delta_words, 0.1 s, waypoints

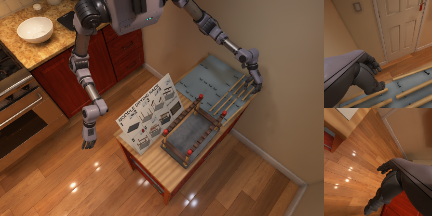R -445 1158 480, -60 79 13, 36 41 -84, 96, tips 15 -12 123, 26 105 124, 5 106 125, -16 106 122, -40 102 103. L 562 1073 765, -22 93 -28, -72 4 69, 29, tips 15 -24 124, 22 -69 125, 5 -69 125, -11 -40 66, -27 -38 59. Base. Camera 1204, 0 86 51, 100 0 0

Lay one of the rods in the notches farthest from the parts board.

L right 37 down 29 away 39 tipaway 11 tipright 8 close 1t499500500i500500500m500500500r500499499l500500500 B499500500
